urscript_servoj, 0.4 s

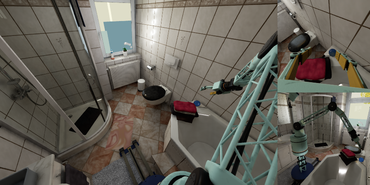R joints 48 58 85 79 27 90, 847 -671 363, 64 -4 -77, -38 -89 -27, 112. Torso joints 219. Base. Camera 64 203 1082, 75 -6 -65, -8 -100 0
servoj([0.8303, 1.0176, 1.4902, 1.3806, 0.4702, 1.5759])
rq_move(93)
set_torso([0.219])
set_base([0.000, 0.000, 0.0000])

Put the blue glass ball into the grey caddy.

servoj([0.8328, 1.1650, 1.3823, 1.7040, 0.4283, 1.3036])
set_base([0.000, 0.000, -0.0002])
